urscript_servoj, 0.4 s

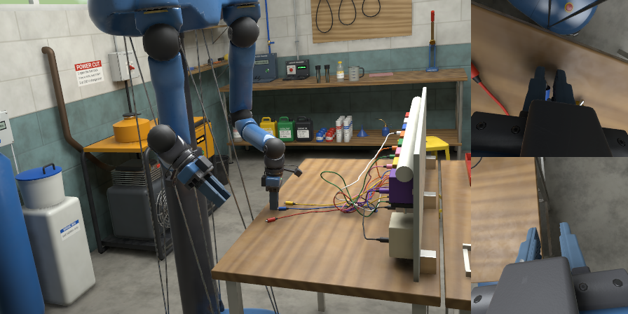R joints 52 -9 129 40 -99 -56, 392 -388 252, 65 20 -73, 30 -95 0, 28. L joints -32 -25 110 4 -88 -124, 224 106 21, -8 -3 -100, -40 92 1, 14. Torso joints 841. Base. Camera 1142 -1275 681, -59 76 -27, 80 59 -10
servoj([0.9147, -0.1585, 2.2453, 0.7034, -1.7268, -0.9729]) # right
rq_move(178) # right
servoj([-0.5648, -0.4380, 1.9116, 0.0673, -1.5277, -2.1691]) # left
rq_move(217) # left
set_torso([0.841])
set_base([0.000, 0.000, 0.0000])

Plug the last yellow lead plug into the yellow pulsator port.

servoj([0.9118, -0.1571, 2.2433, 0.7014, -1.7251, -0.9716]) # right
servoj([-0.2508, -0.3618, 1.9283, 0.0954, -1.7486, -2.6344]) # left
rq_move(155) # left
set_base([0.000, 0.000, 0.0001])
